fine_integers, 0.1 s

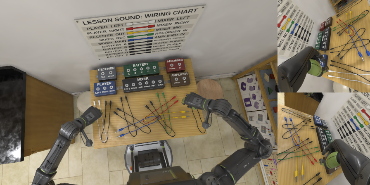R 421 -237 1077, -1 1 -100, 64 77 0, 6, tips 15 32 124, 15 62 126, 6 43 74, -10 40 66, -22 39 60. L 429 288 1059, 10 8 -99, -57 82 1, 5, tips 15 -32 124, 16 -61 125, 6 -44 74, -10 -40 66, -22 -39 60. Base. Camera 342 54 1965, 21 -3 -98, -14 -99 0
42091,-23662,107747,-10674,-29463,-97,564,1495,3187,12437,1539,6159,12575,614,4344,7442,-968,4000,6578,-2161,3926,5962,42922,28759,105897,-9033,28855,691,545,1499,-3181,12438,1590,-6094,12534,636,-4358,7418,-987,-4012,6619,-2163,-3927,5967,0,0,0

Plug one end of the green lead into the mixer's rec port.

42066,-23692,107758,-10678,-29460,-101,559,1494,3154,12397,1588,6144,12542,608,4350,7400,-972,3999,6582,-2146,3927,5974,44093,22771,104400,-7701,28042,957,569,1498,-3147,12398,1581,-6137,12543,634,-4350,7472,-969,-4018,6575,-2144,-3928,5973,0,-15,-1
